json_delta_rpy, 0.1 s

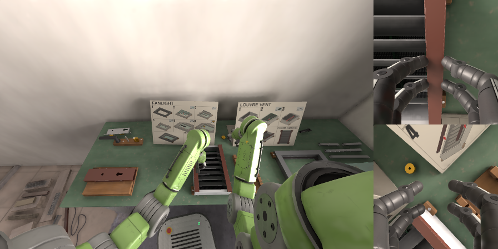R 460 -375 128, 34 -16 -93, -78 -60 -18, 33, tips 18 -24 146, 18 25 147, -18 24 147, -18 -24 146. L 378 -112 80, 0 0 -100, 19 98 0, 16, tips 19 15 146, 18 -17 146, -18 -17 146, -18 16 145. Base. Camera 109 -16 748, 64 -12 -76, -18 -98 0

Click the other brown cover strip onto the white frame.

{"left": {"position": {"x": -0.5, "y": -0.1, "z": -3.0}, "grip": 0.01, "thumb": {"thumb_x": 0.1, "thumb_y": 0.9, "thumb_z": 1.0}}}
